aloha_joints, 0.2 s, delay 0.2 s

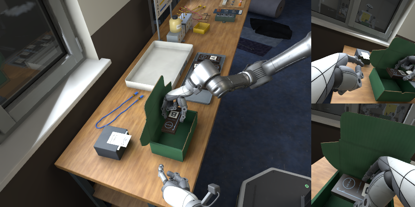R joints 36 13 -44 109 13 -84 70, 614 58 931, 0 40 -92, 100 0 0, 34, tips 13 15 134, 16 83 136, 7 48 67, -11 46 60. L joints -4 81 -33 126 19 -5 109, 498 300 954, 11 -81 -57, -99 -14 0, 0, tips 27 -86 102, 31 -119 131, 5 -43 71, -11 -41 64. Torso joints 755. Base. Camera 363 619 1644, 35 -61 -71, -92 -38 -12
[-0.069, 1.420, -0.578, 2.191, 0.339, -0.088, 1.896, 0.00, 0.027, -0.086, 0.102, 0.031, -0.119, 0.131, 0.005, -0.043, 0.071, -0.011, -0.041, 0.064, 0.621, 0.220, -0.769, 1.908, 0.233, -1.472, 1.224, 0.33, 0.013, 0.015, 0.134, 0.016, 0.083, 0.136, 0.007, 0.048, 0.067, -0.011, 0.046, 0.060, 0.755, 0.000, 0.000, 0.000]

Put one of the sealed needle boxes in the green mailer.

[-0.068, 1.421, -0.579, 2.190, 0.340, -0.087, 1.896, 0.00, 0.027, -0.085, 0.102, 0.031, -0.119, 0.131, 0.006, -0.043, 0.069, -0.010, -0.041, 0.063, 0.610, 0.217, -0.775, 1.889, 0.222, -1.445, 1.224, 0.18, 0.013, 0.033, 0.132, 0.018, 0.065, 0.133, 0.007, 0.048, 0.067, -0.011, 0.046, 0.060, 0.755, 0.000, 0.000, 0.000]
